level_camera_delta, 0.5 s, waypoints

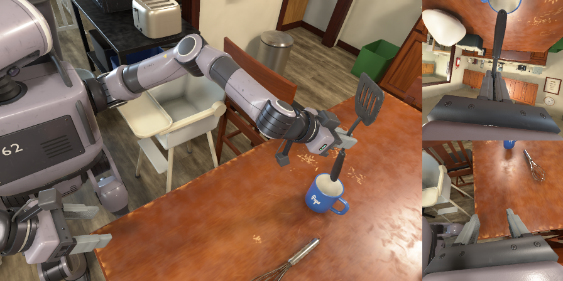R -190 511 235, 59 70 40, 57 -1 -82, 60. L 340 421 418, 91 38 15, -17 0 99, 8. Camera 703, 5 73 68, 100 -7 0

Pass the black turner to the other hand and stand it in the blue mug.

R500500500500500500500 L484579492504500476492
